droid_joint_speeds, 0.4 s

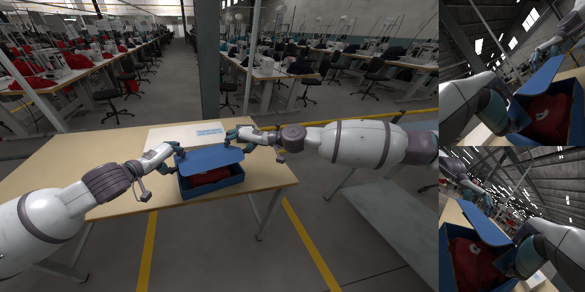R joints -67 110 77 115 148 -5 -70, 708 -178 145, 36 45 -82, 50 65 58, 40, tips 22 28 154, 30 89 154, 6 89 154. L joints 68 56 -53 129 24 -37 44, 671 67 145, 45 -35 -82, -65 49 -57, 41, tips 21 -27 153, 30 -88 155, 6 -88 154. Torso joints 431. Base. Camera 222 -17 575, 76 -15 -63, -20 -98 0

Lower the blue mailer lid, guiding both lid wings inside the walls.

[0.11, 0.00, -0.17, 0.03, 0.38, 0.07, -0.39, 0.67, -0.001, -0.004, -0.003, 0.000, 0.000, 0.000, 0.000, 0.000, 0.000, -0.04, 0.01, -0.03, 0.01, -0.09, 0.02, 0.05, 0.67, 0.002, 0.002, -0.001, 0.000, 0.000, 0.000, 0.000, 0.000, 0.000, 0.000, 0.000, 0.000, 0.000]
